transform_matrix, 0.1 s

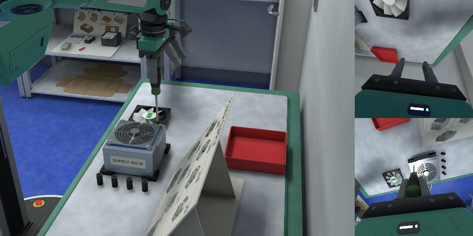R 555 -79 262, 1 0 -100, -7 -100 0, 29. L 563 182 202, 57 -5 -82, 8 100 0, 50. Base. Camera 859 -1146 795, -19 84 -52, 98 22 0
right matrix: 0.997 -0.074 0.007 0.555 -0.074 -0.997 0.000 -0.079 0.007 -0.001 -1.000 0.262; gripper: 0.029
left matrix: -0.819 0.078 0.569 0.563 0.062 0.997 -0.049 0.182 -0.571 -0.005 -0.821 0.202; gripper: 0.050
base: 0.000 0.000 0.000

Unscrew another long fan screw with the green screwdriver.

right matrix: 0.919 0.395 0.005 0.555 0.395 -0.919 0.003 -0.079 0.006 -0.001 -1.000 0.261; gripper: 0.000
left matrix: -0.819 0.078 0.569 0.563 0.062 0.997 -0.048 0.183 -0.571 -0.005 -0.821 0.202
